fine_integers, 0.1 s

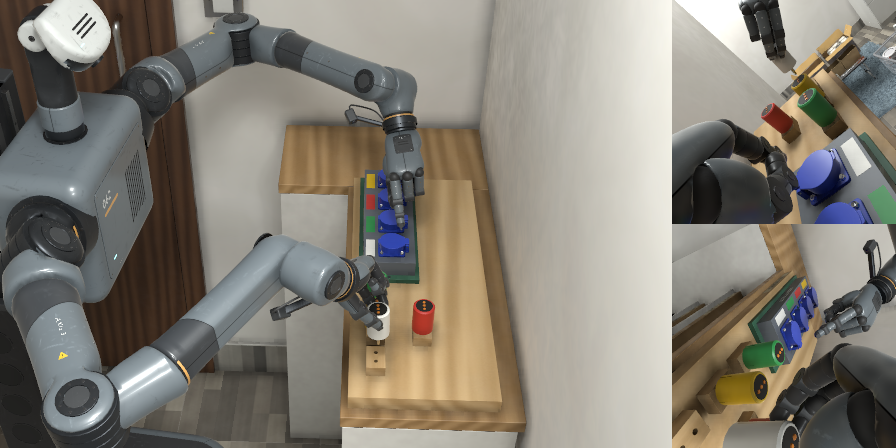R 563 -97 157, 53 6 -85, -11 99 0, 28, tips 17 24 124, 25 68 125, 6 68 125, -13 42 57. L 578 227 123, 16 -14 -98, -22 96 -18, 0, tips 35 -77 95, 29 -107 123, 6 -40 64, -13 -38 59. Base. Camera 647 -1120 1175, -11 77 -63, 99 15 1
56282,-9699,15661,-1466,25751,485,2813,1678,2361,12366,2545,6826,12463,560,6822,12459,-1349,4222,5688,57794,22660,12282,-3542,29646,-2460,0,3508,-7736,9483,2912,-10651,12321,560,-4016,6443,-1303,-3767,5941,0,0,0

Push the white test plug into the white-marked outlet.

56225,-9717,15704,-1465,25742,479,1358,2260,6360,10658,2355,4612,11733,560,4742,11567,-1326,4144,5731,55418,22525,12361,-4441,28178,-1832,0,3569,-7739,9487,2952,-11027,12067,560,-4022,6513,-1253,-3767,6000,0,2,0
